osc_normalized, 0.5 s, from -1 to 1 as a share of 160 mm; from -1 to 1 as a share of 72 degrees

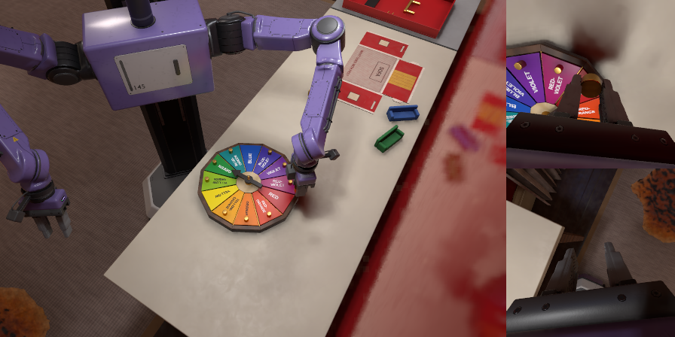R 487 -341 154, 38 -9 -92, -22 -97 0, 41. L 510 334 108, 0 0 -100, 99 -12 0, 29. Base. Camera 981 53 1029, -52 15 -84, 27 96 0

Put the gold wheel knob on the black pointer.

[0.000, 0.000, 0.000, 0.000, 0.000, 0.000, 0.13, -0.437, -0.565, -0.027, 0.003, 0.005, -0.075, 1.00, 0.000, 0.000, 0.000]
